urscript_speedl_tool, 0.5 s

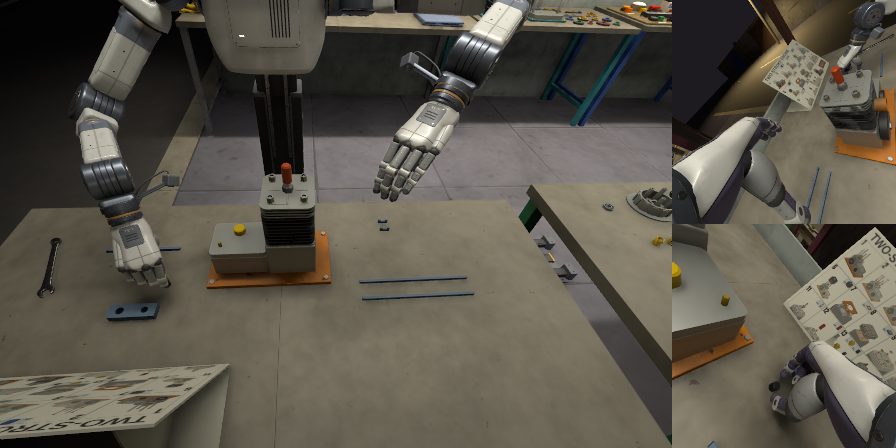R -350 591 396, -1 100 1, 49 1 -87, 14, tips 15 26 124, 15 68 125, 6 43 75, -10 40 66, -22 39 60. L 133 354 460, -11 98 -13, 64 17 75, 96, tips 15 19 119, 21 -112 121, 4 -112 122, -12 -113 118, -28 -111 98. Base. Camera 626, 3 72 69, 100 -5 0

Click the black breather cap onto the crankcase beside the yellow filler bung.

speedl(in_tool([0.000, 0.005, 0.033, -0.01, 0.00, -0.01]), a=5) # right
rq_move(216) # right
set_thumb([0.000, 0.000, 0.000]) # right
set_index([0.000, 0.000, 0.000]) # right
set_middle([0.000, 0.000, 0.000]) # right
set_ring([0.000, 0.000, 0.000]) # right
set_little([0.000, 0.000, 0.000]) # right
speedl(in_tool([0.000, 0.000, 0.000, 0.00, 0.00, 0.00]), a=5) # left
rq_move(0) # left
set_thumb([0.000, 0.000, 0.000]) # left
set_index([0.000, 0.000, 0.000]) # left
set_middle([0.000, 0.000, 0.000]) # left
set_ring([0.000, 0.000, 0.000]) # left
set_little([0.000, 0.000, 0.000]) # left
set_base([0.000, 0.000, 0.000])
